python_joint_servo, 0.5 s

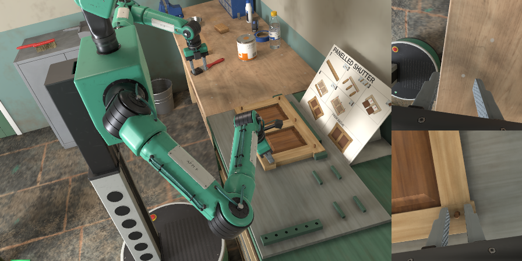R joints 44 47 -68 121 39 -86 68, 506 -190 938, 34 0 -94, 1 -100 0, 22. L joints 86 90 -102 131 -101 78 -47, 376 422 1028, 0 0 -100, 100 1 0, 50. Torso joints 765. Base. Camera 216 -1058 1870, 4 77 -64, 96 -19 -18
right.servo_j([0.768, 0.813, -1.191, 2.119, 0.674, -1.494, 1.179])
right.gripper.move(0.022)
left.servo_j([1.495, 1.565, -1.777, 2.284, -1.766, 1.355, -0.824])
left.gripper.move(0.050)
torso.move(0.765)
base.move(0.000, 0.000, 0.000)

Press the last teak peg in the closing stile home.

right.servo_j([0.770, 0.814, -1.189, 2.122, 0.678, -1.500, 1.179])
right.gripper.move(0.000)
